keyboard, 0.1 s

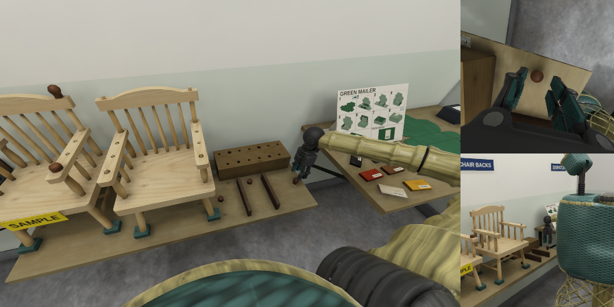R 354 689 595, 0 100 0, 24 0 -97, 46. Base. Head -24 43. Camera 779, 0 68 73, 100 0 0

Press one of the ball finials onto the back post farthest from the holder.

> f3
